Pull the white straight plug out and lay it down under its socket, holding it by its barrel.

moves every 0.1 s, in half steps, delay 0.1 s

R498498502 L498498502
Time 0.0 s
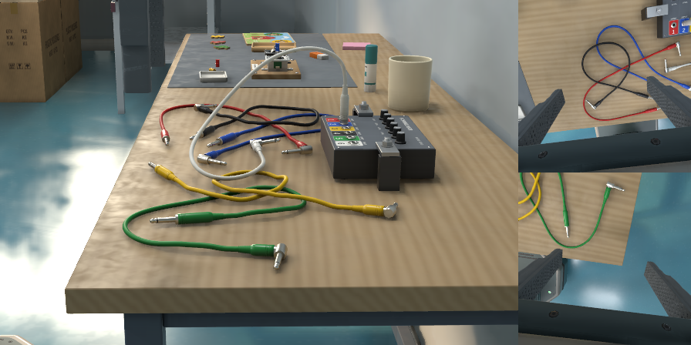C517 R475535456500600500502500400128e396439437 L514521617500600500502500400128e462463684

hold
R498496498
R496496494502500498500
R493494486504500496500
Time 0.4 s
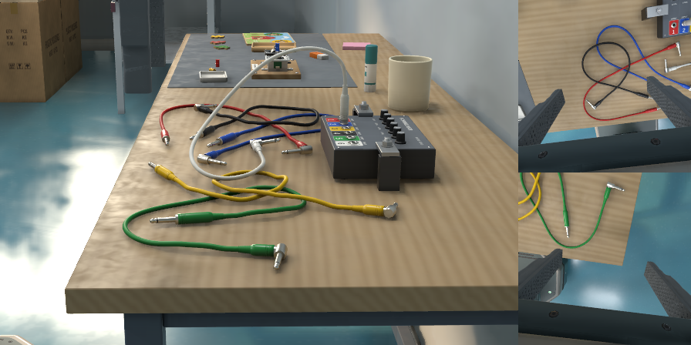C517 R475535456500600500502500400128e396439437 L514521617500600500502500400128e462463684

R491494480504500496500 L496498502
R491494474506500494500e477516487
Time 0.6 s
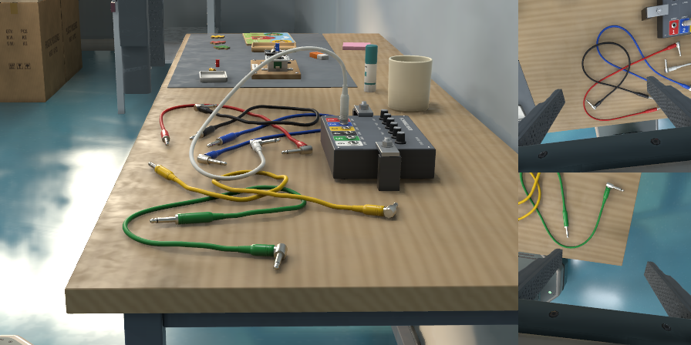C517 R475535455501600501502501400128e395439436 L514521617500600500502500400128e462463684

R491496468508498494500e473520485
R490498464510498492500e465524482
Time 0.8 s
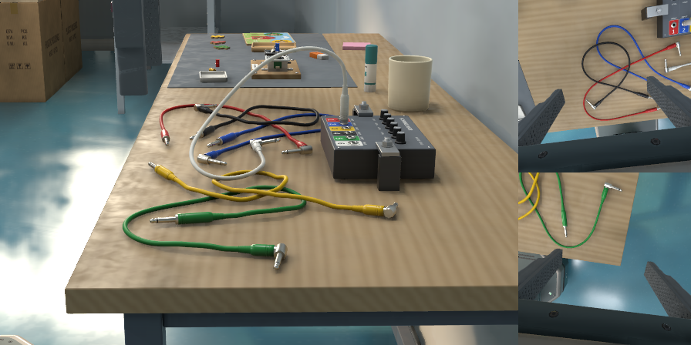C517 R474534453502600503502502400128e392441435 L514521617500600500502500400128e462463684

R488502462512496489500e461536478
R486506461512496489500e457542476
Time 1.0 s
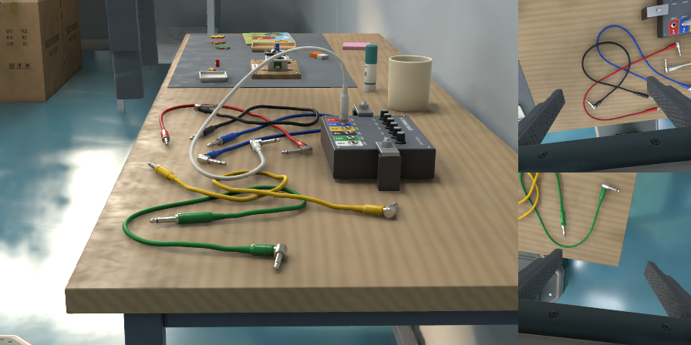C517 R474534450504600505503505400128e389443433 L514521617500600500502500400128e462463684

R486510461513494487500e455554474
R486514463515494485500e455562474
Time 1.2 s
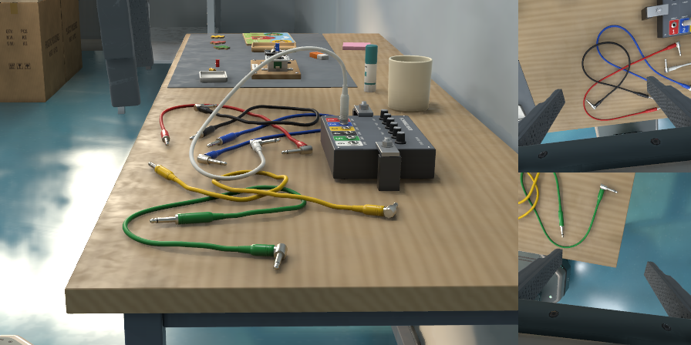C517 R473535447507599509504509400128e385446431 L514521617500600500502500400128e462463684

R489520468517492485500e457570476
R493528476519490483500e461578478
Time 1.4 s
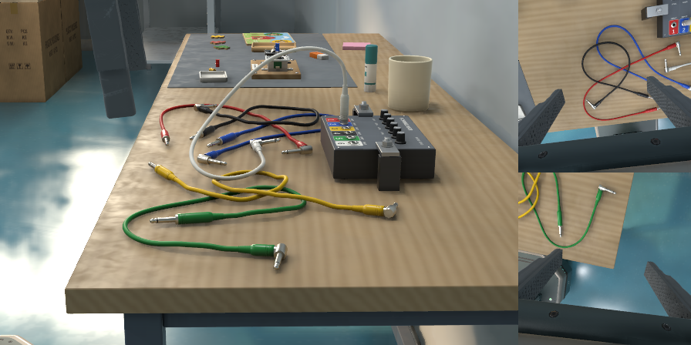C517 R472536443511599513506513401128e381451429 L514521617500600500502500400128e462463684

R497534482519486483500e469584481
R502540492519484481500e473592485
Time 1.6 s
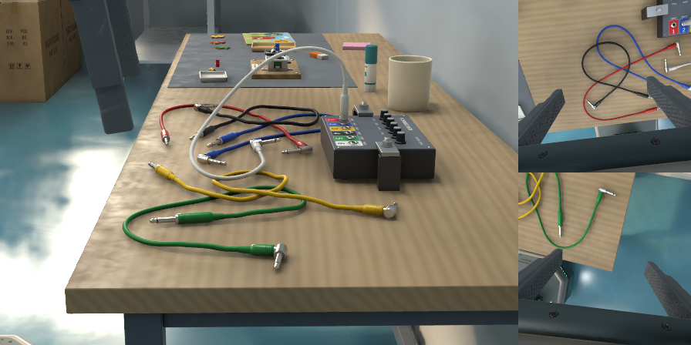C517 R471538441515597519509518402128e377458427 L514521617500600500502500400128e462463684

R508546504521482479500e483598489
R517550517521480477500e490608492 Le502504496
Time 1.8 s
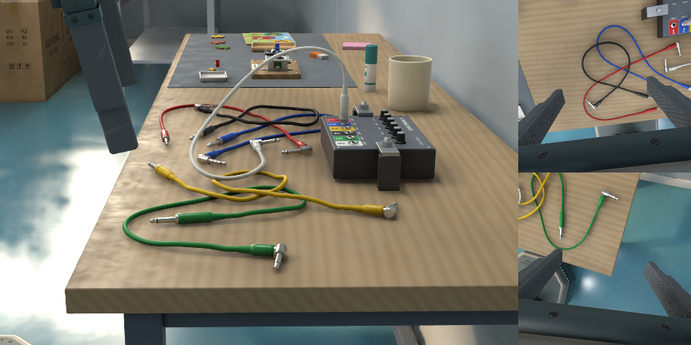C517 R472541439519595525515522404128e374465425 L514521617500600500502500400128e462463684

R525550531523478477500e498616498
R534552547521474475500e512622503
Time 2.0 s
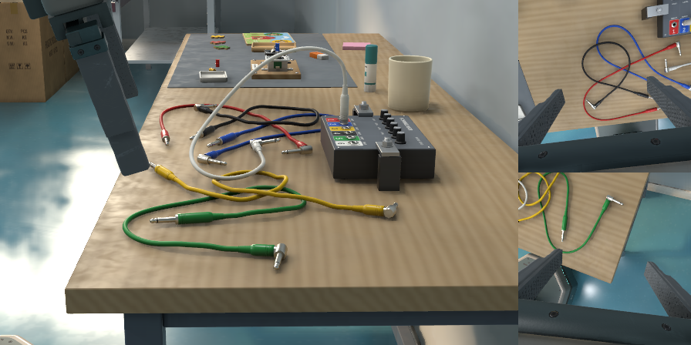C517 R473545440523592532521527406128e373472425 L514521617500600500502500400128e462464684

R545552562521472473500e525630511
R555548576521468471500e539626518
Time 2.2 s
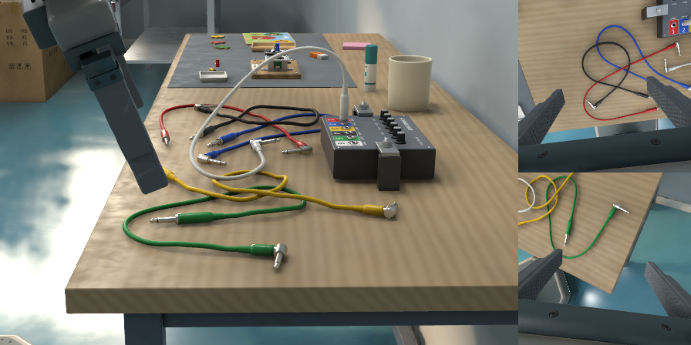C517 R476549443526588539529531410128e373481424 L514521617500600500502500400128e462463684

R566540587521468471500e553620526
R572532597519466469500e565608531
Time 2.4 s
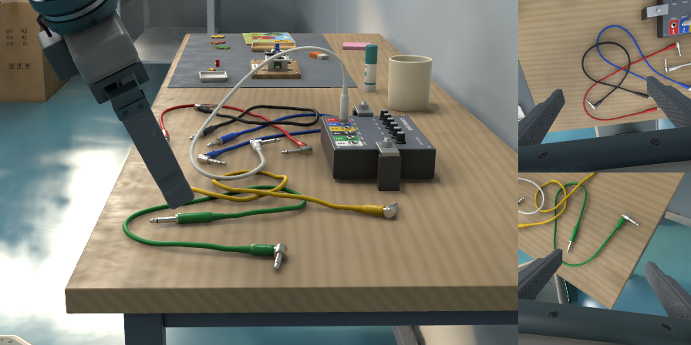C517 R480554448529584547539534414128e375491425 L514521617500600500502500400128e462463684

R579524609517464469500e574598537
R581514617515464467500e582586540
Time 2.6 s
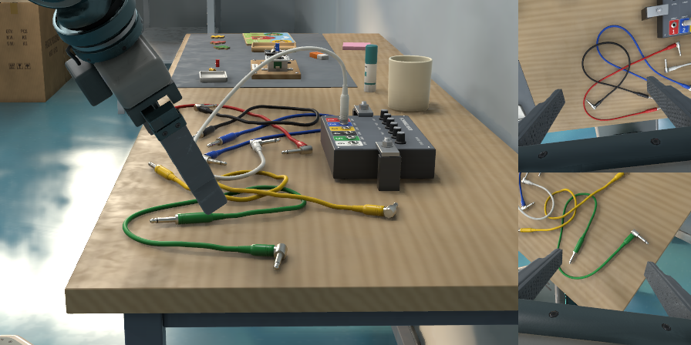C517 R486557455531578554550535421128e380500428 L514521617500600500502500400128e462463684

R583506622513464467500e590578546
R584496626513464467500e592566550
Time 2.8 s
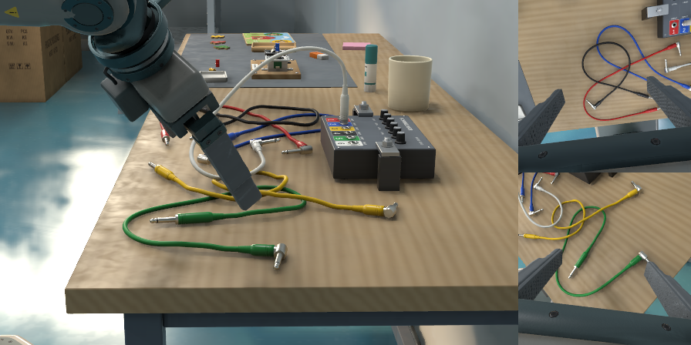C517 R492559464531573561561534428128e386507431 L514521617500600500502500400128e462463684

R582488629511464468500e594554552
R578480629509464468500e594542554
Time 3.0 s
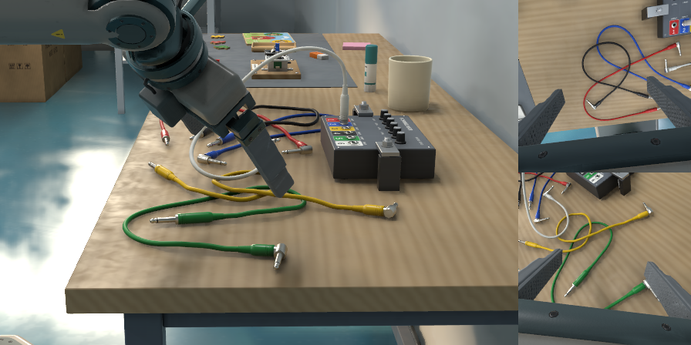C517 R499559474531568566570530436128e393512434 L514521617500600500502500400128e462463684

R574472627507466470500e592532554
R567468621505468470500e590524554
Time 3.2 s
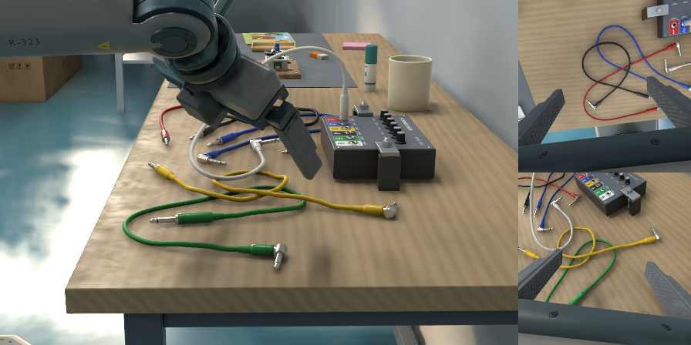C517 R506558484530563571579525444128e400516438 L514521617500600500502500400128e462463684

R561464613505470472500e584518552
R553464606503472474500e578510551
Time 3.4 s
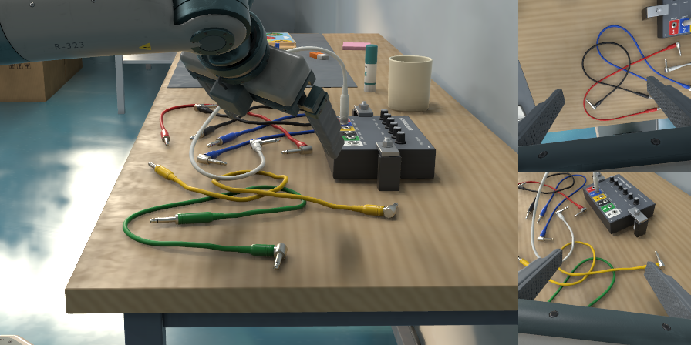C517 R512556494528560575586520453128e407518442 L514521617500600500502500400128e462463684

R546464596503476476500e572506547
R540464586501478480500e564502545
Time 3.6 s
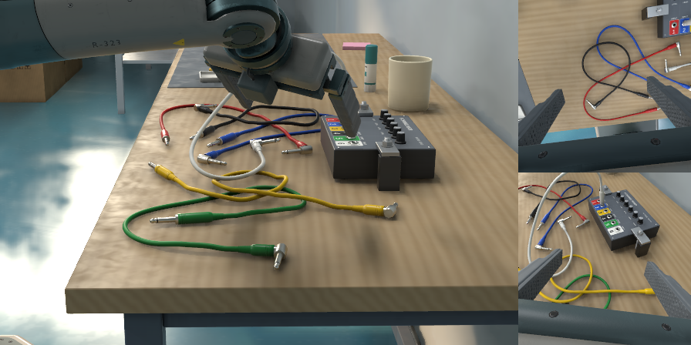C517 R516554502526557578591514460128e413519446 L514521617500600500502500400128e462463684

R533468575501482482500e556500540
R525472563501484484500e548498534
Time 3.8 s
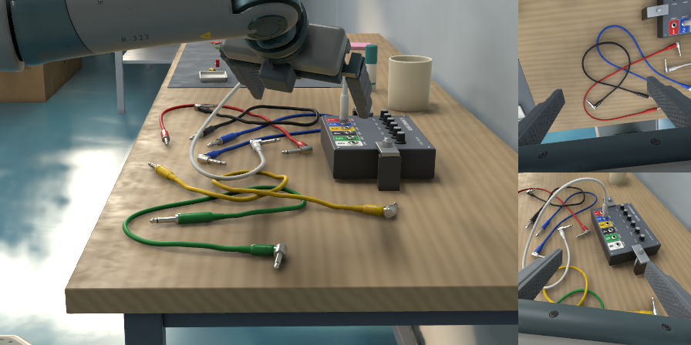C517 R520551509524555580594508466128e418519449 L514521617500600500502500400128e462463684

R518476549499488488500
R512482538500492492500
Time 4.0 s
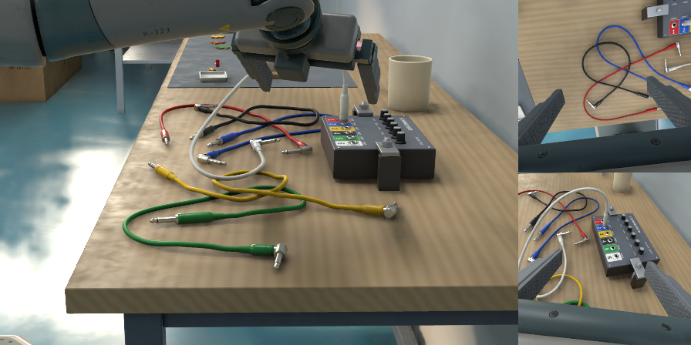C517 R523549515523554581596504471128e422519452 L514521617500600500502500400128e462463684

R507486522500496494500
hold
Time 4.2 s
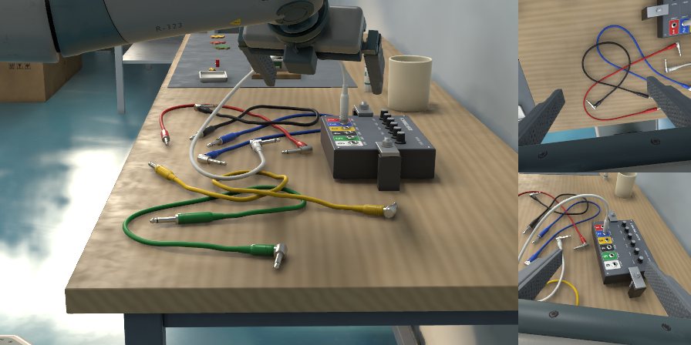C517 R524547518522553582596501474128e424518453 L514521617500600500502500400128e462463684

hold
R498496504
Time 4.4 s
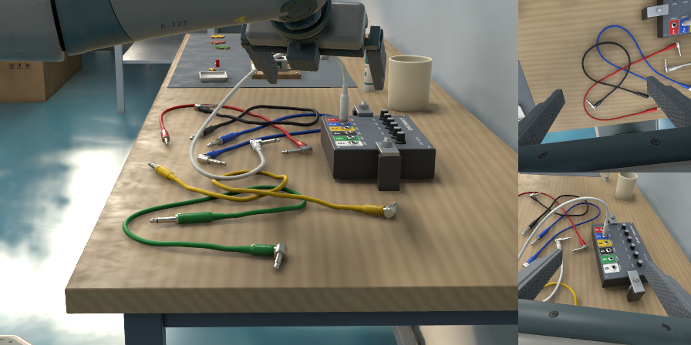C517 R524547519522553582597500474128e425519454 L514521617500600500502500400128e462463684

hold
hold
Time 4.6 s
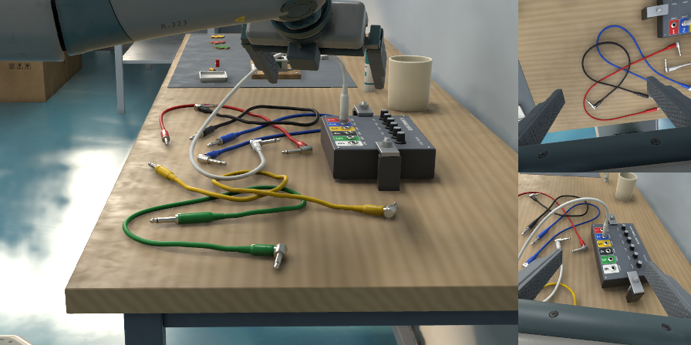C517 R524547519522553582597500474128e425519454 L514521617500600500502500400128e462463684

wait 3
R496496502
hold
hold
R496496502
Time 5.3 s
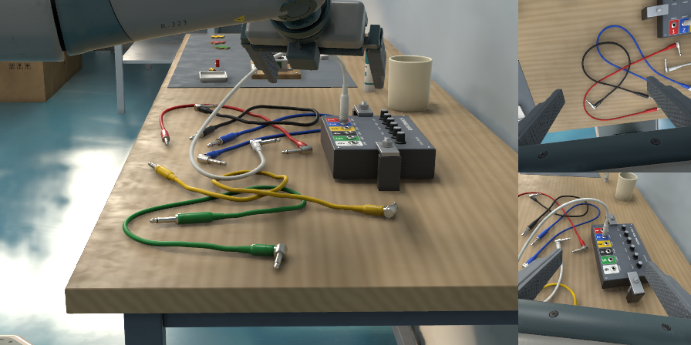C517 R524546519522553582597500474128e425519454 L514521617500600500502500400128e462463684

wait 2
R503506528500500500472
R510516554500500500460
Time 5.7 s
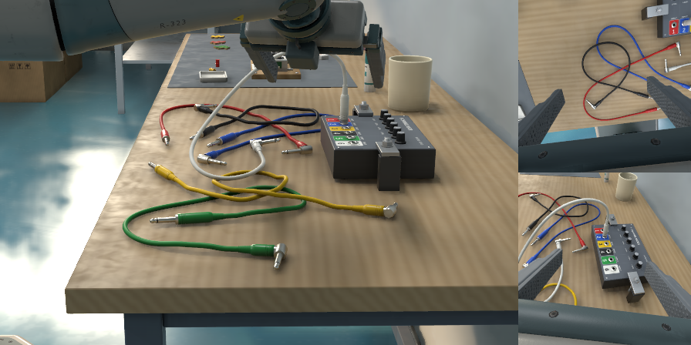C517 R524546519522553582597500474128e425519454 L514521617500600500502500400128e462463684

R518530583500500500460
R520536599500500500460
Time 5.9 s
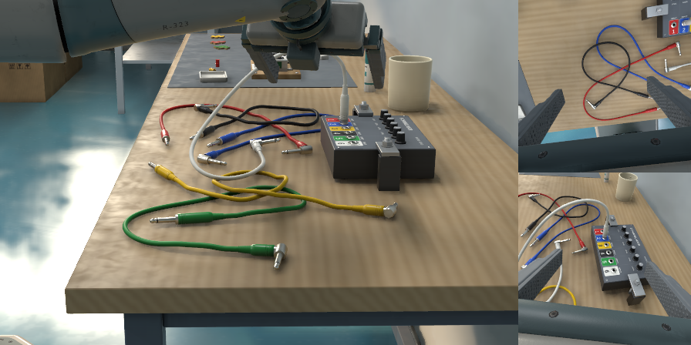C517 R525547522522553582597500474128e426520455 L514521617500600500502500400128e462463684

R523544607e541530556
R523546611500500500460e543528560
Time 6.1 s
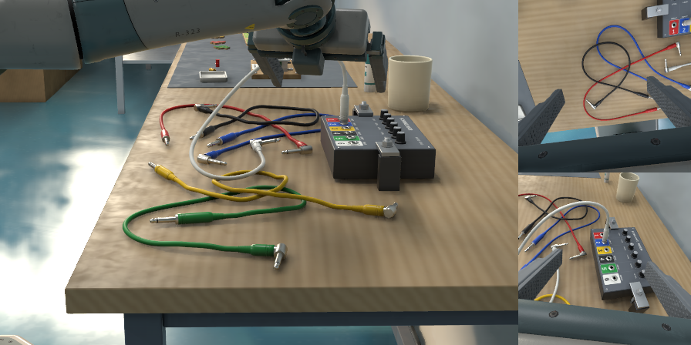C517 R527550530522553582597500474123e428522459 L514521617500600500502500400128e462463684

R525548609500500500460
R525550607500500500460
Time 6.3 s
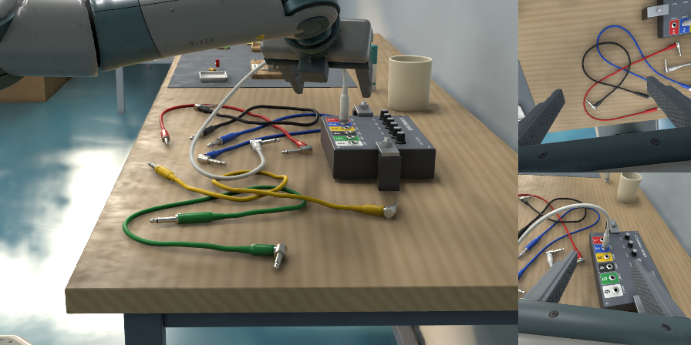C517 R529554538521553582597500475083e431524463 L514521617500600500502500400128e462463684

R522546597498500498487
R518542583498502498495
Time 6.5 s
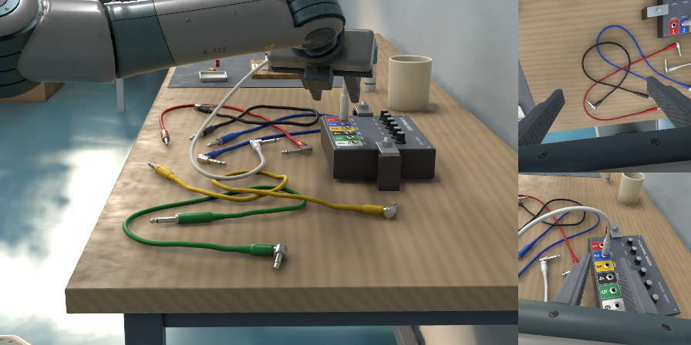C517 R531558547521553582597501475043e434527468 L514521617500600500502500400128e462463684

R515534567
R510528554500502500492
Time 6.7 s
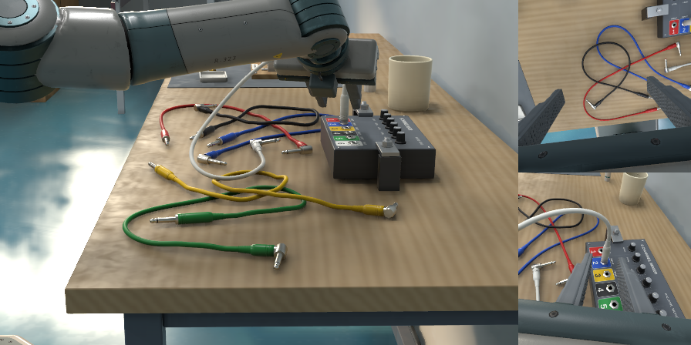C517 R533562554521553582597500475038e437529473 L514521617500600500502500400128e462463684

R508520538
R503514528500500500500
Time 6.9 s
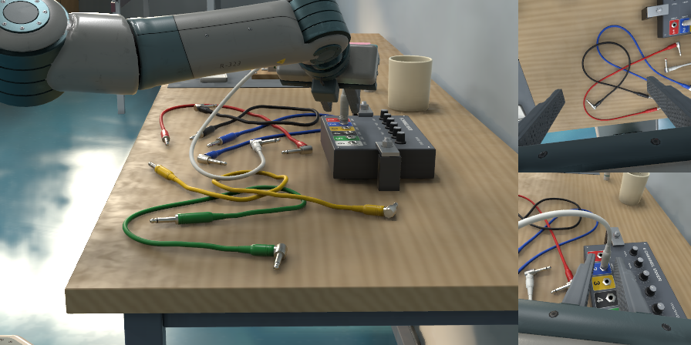C517 R534565559522553582597500474030e438530476 L514521617500600500502500400128e462463684

hold
hold
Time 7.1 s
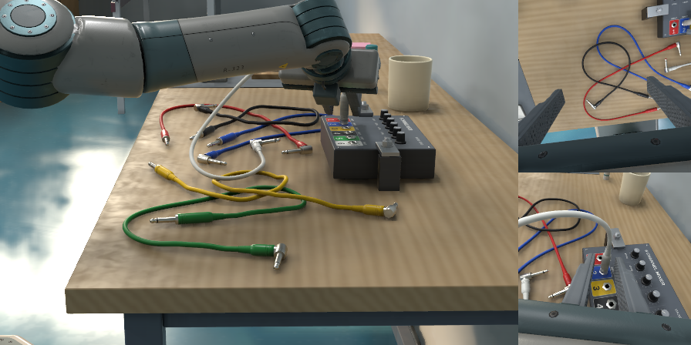C517 R535566561522553582597500474030e439531478 L514521617500600500502500400128e462463684

hold
R498498502500500500470
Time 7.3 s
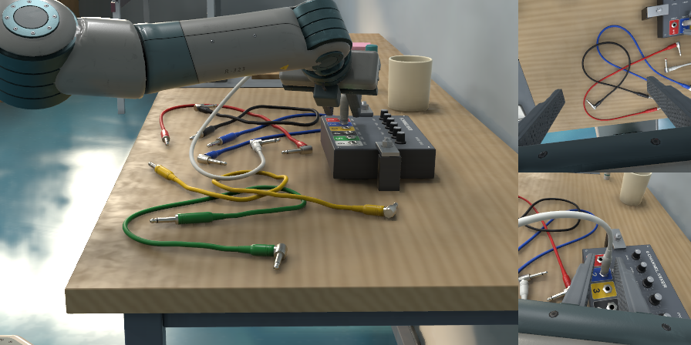C517 R535567562522553582597500474030e439532479 L514521617500600500502500400128e462463684

hold
hold
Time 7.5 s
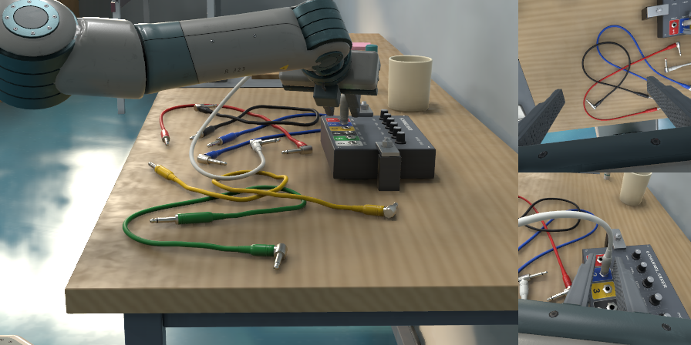C517 R535567562522553582597500474014e439532479 L514521617500600500502500400128e462463684

hold
hold
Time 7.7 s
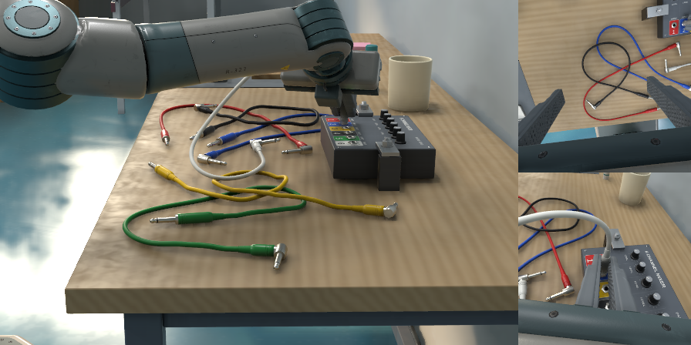C517 R535567562522553582597500474011e439532479 L514521617500600500502500400128e462463684

hold
R494490502
R494480502
R494464502
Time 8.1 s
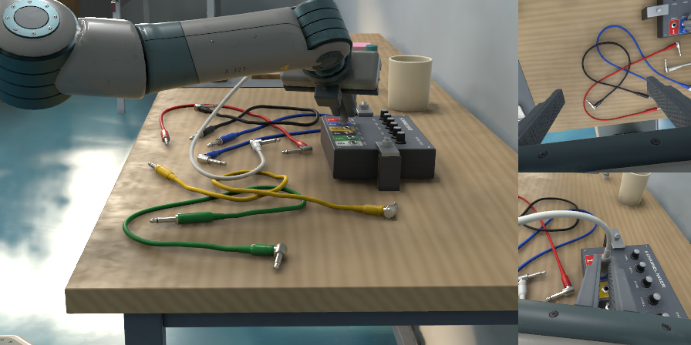C517 R535567562522553582597499474011e439532479 L514521617500600500502500400128e462463684

R494448502
R494434502e514470491
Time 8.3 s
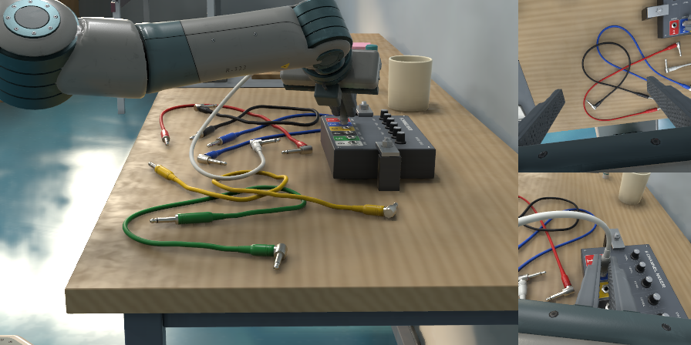C517 R535567562522554581597500474011e439531478 L514521617500600500502500400128e461463684

R494430502
R494448502
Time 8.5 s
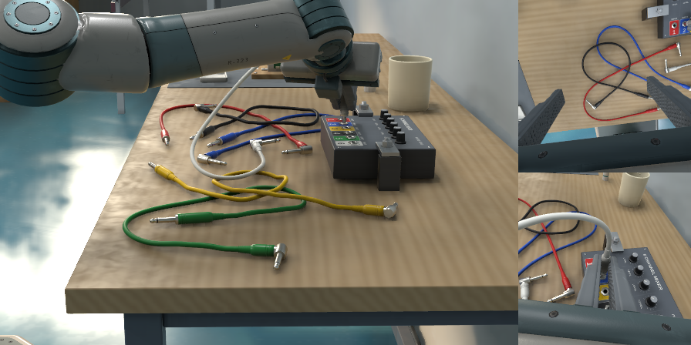C517 R535563562522554581597500474011e440530477 L514521617500600500502500400128e461463684

hold
hold
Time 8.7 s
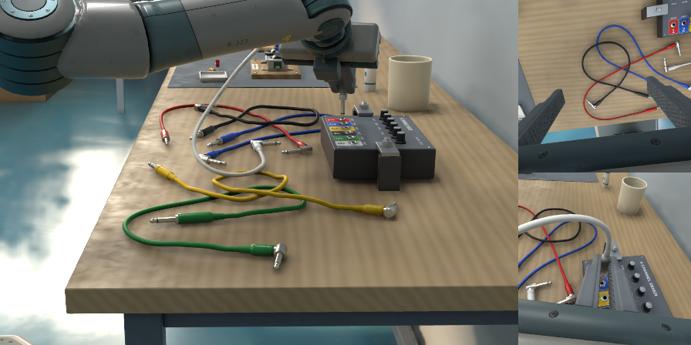C517 R534557562522553582597500474011e440527476 L513520617500600500502500400128e461463684

hold
hold
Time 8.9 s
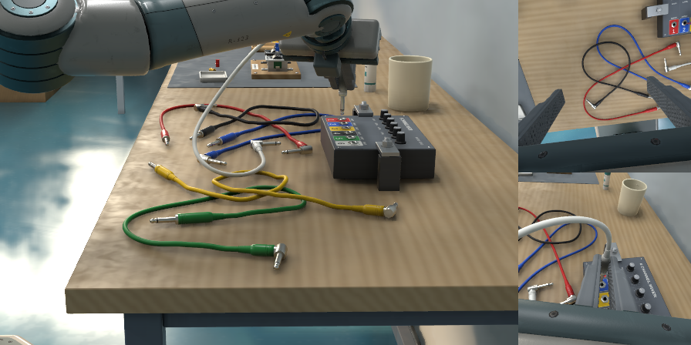C517 R535557562521553582597500475011e441527476 L514521617500600500502500400128e461463684

hold
R486498501490500500500
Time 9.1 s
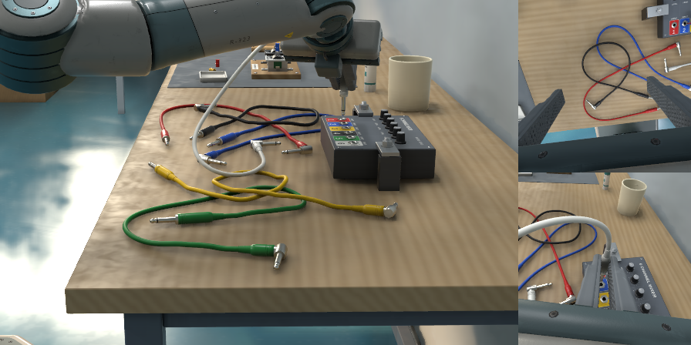C517 R535557562521553582597500475011e441527476 L514521617500600500502500400128e462463684

R476500499480500503500
R462500496466498505500
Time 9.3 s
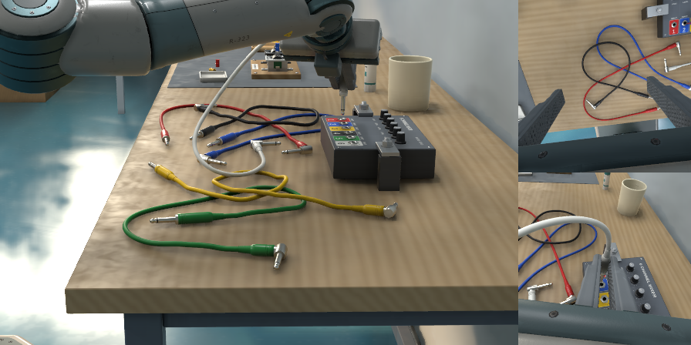C517 R534557562521554582597500475011e441526476 L514521617500600500502500400128e462463684

R454502492456498506500
R453504488450498506500
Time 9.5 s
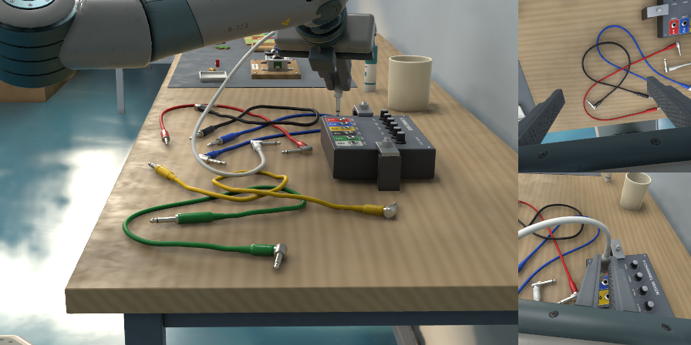C517 R532557562521560577597499475011e441524474 L514521617500600500502500400128e462463684

R453508486448498508500
R459512484448498508500
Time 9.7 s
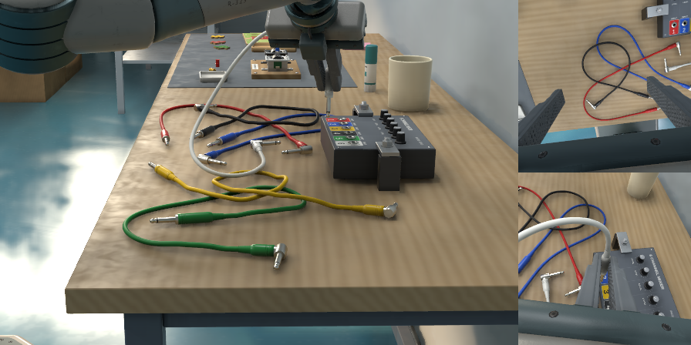C517 R528557561519570569597497475011e442520472 L514521617500600500502500400128e462463684

R463514480446498508500
R469516479446498508500
